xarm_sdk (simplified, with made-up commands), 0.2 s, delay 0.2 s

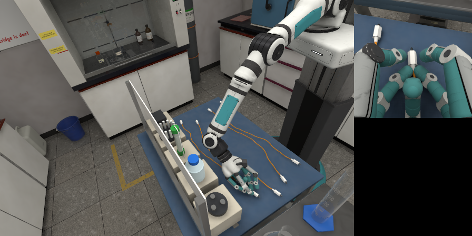R 558 401 20, -36 71 -60, 74 -17 -65, 23, tips 0 -28 146, 27 -9 147, 6 7 148, 12 -17 93, -8 -3 147. Base. Camera 799 718 775, -4 -75 -66, -96 20 -18
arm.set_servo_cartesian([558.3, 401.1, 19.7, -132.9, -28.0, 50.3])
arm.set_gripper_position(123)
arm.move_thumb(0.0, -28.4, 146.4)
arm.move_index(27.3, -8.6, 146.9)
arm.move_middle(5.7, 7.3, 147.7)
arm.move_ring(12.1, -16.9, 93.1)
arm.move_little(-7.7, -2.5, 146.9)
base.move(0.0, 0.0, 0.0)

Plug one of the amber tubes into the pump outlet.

arm.set_servo_cartesian([554.6, 400.0, 39.0, -132.9, -28.0, 50.3])
arm.set_gripper_position(44)
arm.move_thumb(0.0, -28.0, 146.3)
arm.move_index(27.2, -8.5, 146.9)
arm.move_middle(-0.3, 1.7, 143.3)
arm.move_ring(11.7, -16.7, 93.4)
arm.move_little(-1.9, 1.6, 143.3)
base.move(0.0, 0.1, 0.0)
